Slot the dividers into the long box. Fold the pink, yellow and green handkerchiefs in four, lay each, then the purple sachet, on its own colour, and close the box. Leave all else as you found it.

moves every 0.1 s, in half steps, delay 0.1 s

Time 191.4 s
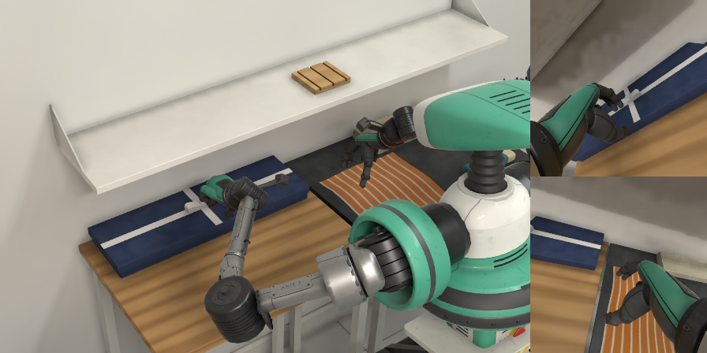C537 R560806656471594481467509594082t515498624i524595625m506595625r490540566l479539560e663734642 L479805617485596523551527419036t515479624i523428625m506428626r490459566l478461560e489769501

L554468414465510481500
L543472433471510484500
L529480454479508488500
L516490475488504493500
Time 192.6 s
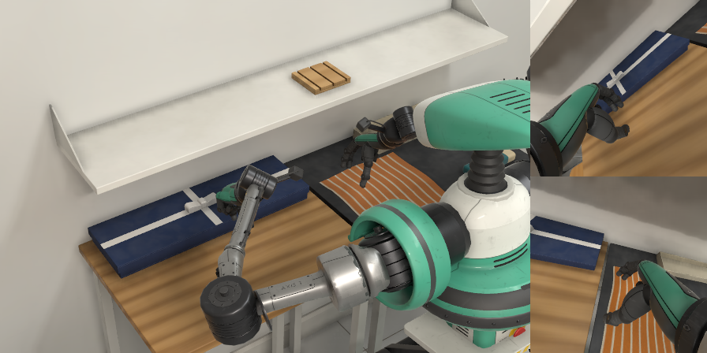C537 R560806656471594481467509594082t515498624i524595625m506595625r490540566l479539560e663734642 L489800601498600503547503412036t515479624i523428625m506428626r490459566l478461560e488762494

hold
hold
hold
hold
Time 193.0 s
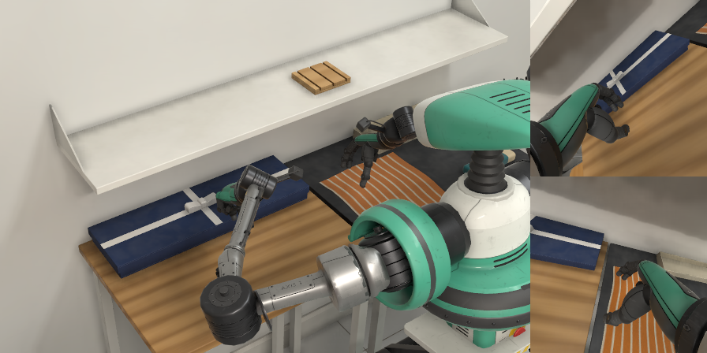C537 R560806656471594481467509594082t515498624i524595625m506595625r490540566l479539560e663734642 L489800601498600503547503412036t515479624i523428625m506428626r490459566l478461560e488762494

done
